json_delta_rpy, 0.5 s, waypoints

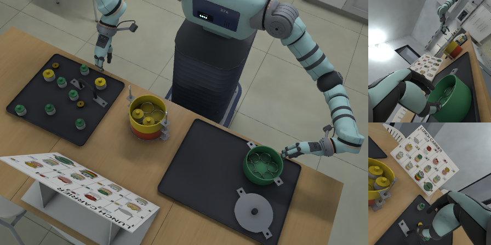R 519 -259 202, 1 0 -100, 100 -3 1, 17, tips 13 18 104, 13 60 105, 5 36 62. L 507 441 91, 27 -44 -86, -46 73 -51, 27, tips 13 -20 104, 18 -59 105, 4 -59 105. Base. Camera 1118 222 1125, -48 -13 -87, -40 91 8

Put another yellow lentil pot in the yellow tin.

{"right": {"position": {"x": -27.0, "y": -62.9, "z": -91.3}, "rotation": {"roll": -0.1, "pitch": 0.7, "yaw": 3.7}, "grip": 0.21, "thumb": {"thumb_x": 0.1, "thumb_y": -0.2, "thumb_z": 0.0}, "index": {"index_x": -0.1, "index_y": -0.1, "index_z": 0.0}, "middle": {"middle_x": -0.8, "middle_y": -0.5, "middle_z": -0.1}}, "left": {"position": {"x": 0.0, "y": -0.1, "z": 0.1}, "rotation": {"roll": 0.1, "pitch": 0.0, "yaw": 0.0}, "thumb": {"thumb_x": 0.1, "thumb_y": 0.2, "thumb_z": 0.0}, "index": {"index_x": 0.0, "index_y": -0.1, "index_z": 0.0}, "middle": {"middle_x": 0.0, "middle_y": -0.1, "middle_z": 0.0}}, "base": {"forward": -0.1, "left": -0.1, "turn_left": 0.0}}
